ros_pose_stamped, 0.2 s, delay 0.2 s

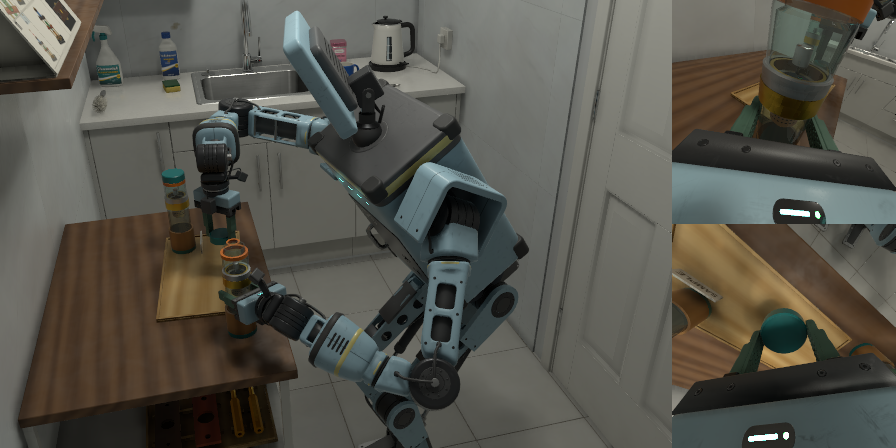R 452 -212 122, 1 1 -100, -60 80 0, 59. L 486 32 107, 29 -94 -15, -96 -29 -1, 58. Base. Camera 776 1268 939, -35 -81 -47, -91 41 -2
right_pose: {position: {x: 0.4523, y: -0.2116, z: 0.1221}, orientation: {x: -0.319, y: 0.948, z: 0.003, w: 0.005}}
right_gripper: {position: 0.0590}
left_pose: {position: {x: 0.4860, y: 0.0324, z: 0.1069}, orientation: {x: 0.609, y: -0.453, z: 0.525, w: 0.384}}
left_gripper: {position: 0.0576}
base: {forward: 0.0000, left: 0.0000, turn_left: 0.000}

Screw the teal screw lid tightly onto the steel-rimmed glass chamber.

right_pose: {position: {x: 0.4661, y: -0.1262, z: 0.1993}, orientation: {x: -0.380, y: 0.925, z: 0.003, w: 0.004}}
right_gripper: {position: 0.0479}
left_pose: {position: {x: 0.4855, y: 0.0313, z: 0.1024}, orientation: {x: 0.611, y: -0.456, z: 0.523, w: 0.382}}
left_gripper: {position: 0.0469}
base: {forward: -0.0001, left: 0.0000, turn_left: 0.000}
